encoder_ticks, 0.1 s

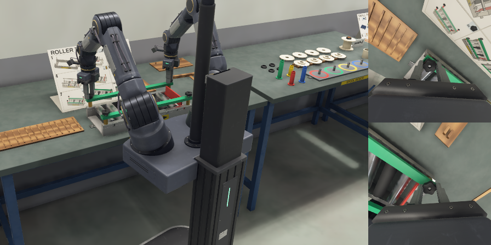R joints -12 37 -32 95 -1 47 -46, 487 -308 114, 0 0 -100, 53 -85 0, 33. L joints -24 53 -21 77 -4 56 38, 561 110 115, 0 0 -100, 42 -91 0, 33. Torso joints 581. Base. Camera -982 1002 981, 62 -61 -49, -67 -74 6
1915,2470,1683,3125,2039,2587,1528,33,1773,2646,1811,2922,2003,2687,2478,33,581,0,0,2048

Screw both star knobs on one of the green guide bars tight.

1868,2490,1612,3125,2104,2589,1780,28,1814,2635,1883,2925,1935,2690,2224,28,581,0,0,2048
